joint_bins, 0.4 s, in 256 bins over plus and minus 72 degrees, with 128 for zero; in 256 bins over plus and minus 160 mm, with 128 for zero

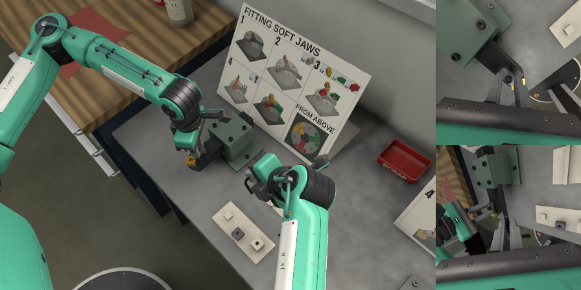R joints 97 29 -94 80 -45 66 29, 643 -10 192, -18 69 -70, 17 -68 -71, 6. L joints 104 39 -102 103 100 -85 -159, 574 167 121, -1 0 -100, -66 -75 1, 21. Torso joints 550. Base. Camera 485 -362 944, 14 52 -84, 88 -46 -13

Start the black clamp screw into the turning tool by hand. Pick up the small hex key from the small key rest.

128 128 128 128 128 128 128 0 129 128 127 128 129 129 138 49 128 128 128 128
